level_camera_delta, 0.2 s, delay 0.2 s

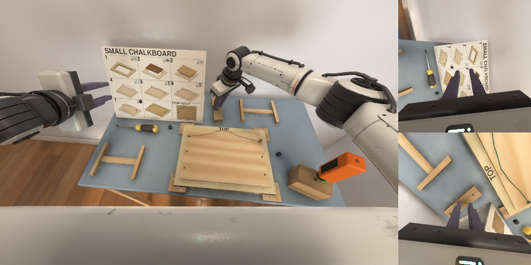R 88 515 486, -13 98 16, -77 0 -64, 21. L -295 317 362, 1 52 85, 1 -85 52, 30. Base. Head 0 57. Camera 569, 0 84 55, 100 0 0

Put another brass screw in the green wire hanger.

R500502500500500500500 L500500500 B500500500
